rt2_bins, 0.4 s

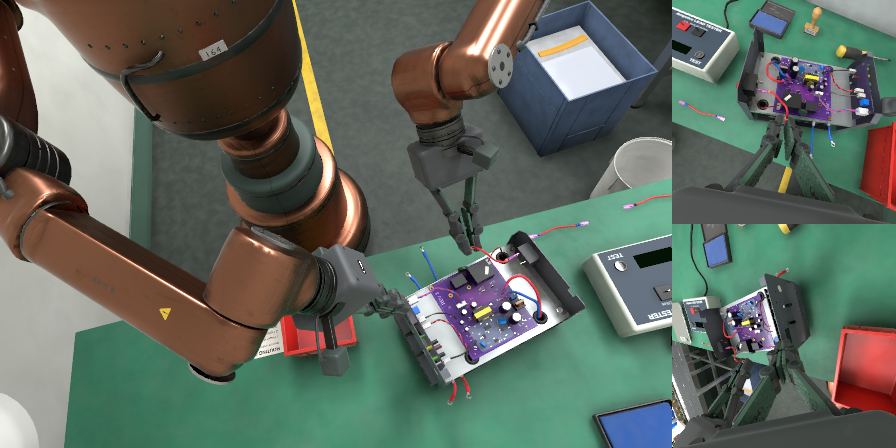R 631 234 141, 2 47 -88, 21 -86 -46, 0. L 548 376 103, 58 10 -81, 14 -99 -2, 4. Camera 771 214 713, -46 -6 -89, 20 96 -17

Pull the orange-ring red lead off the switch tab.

0 128 128 128 128 128 128 255 141 124 139 127 152 84 255
